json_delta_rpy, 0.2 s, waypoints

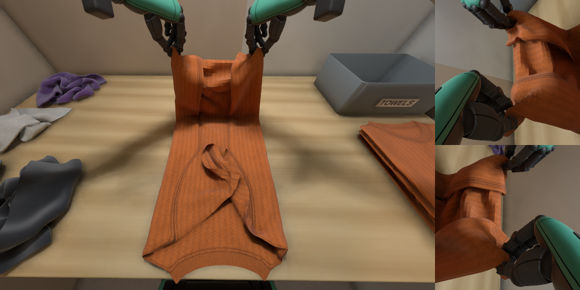R 626 -104 208, 42 -8 -90, 40 91 10, 1, tips 14 38 125, 21 55 126, 4 53 128, -12 47 121, -28 49 109. L 625 111 211, 42 8 -90, -40 91 -10, 0, tips 14 -39 125, 20 -55 126, 2 -52 127, -12 -47 121, -28 -49 110. Base. Head 0 34. Camera 213 0 347, 62 0 -78, 0 -100 0

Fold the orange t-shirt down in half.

{"right": {"position": {"x": -22.2, "y": -0.7, "z": 7.3}, "rotation": {"roll": 1.0, "pitch": 2.0, "yaw": 0.0}, "grip": 0.00, "thumb": {"thumb_x": 6.9, "thumb_y": 46.6, "thumb_z": -27.8}, "index": {"index_x": -1.8, "index_y": -24.1, "index_z": -12.6}, "middle": {"middle_x": 0.9, "middle_y": -17.7, "middle_z": -10.1}, "ring": {"ring_x": 0.1, "ring_y": 1.1, "ring_z": 0.2}, "little": {"little_x": 0.0, "little_y": 0.9, "little_z": -0.1}}, "left": {"position": {"x": -22.1, "y": 1.9, "z": 7.4}, "rotation": {"roll": -0.5, "pitch": 1.5, "yaw": 0.0}, "thumb": {"thumb_x": 7.5, "thumb_y": -46.1, "thumb_z": -28.1}, "index": {"index_x": -0.4, "index_y": 24.7, "index_z": -12.4}, "middle": {"middle_x": 3.5, "middle_y": 15.8, "middle_z": -8.9}, "ring": {"ring_x": 0.0, "ring_y": 0.1, "ring_z": 0.0}, "little": {"little_x": 0.0, "little_y": -0.8, "little_z": 0.0}}, "head": {"pan": 0.2, "tilt": -0.1}}
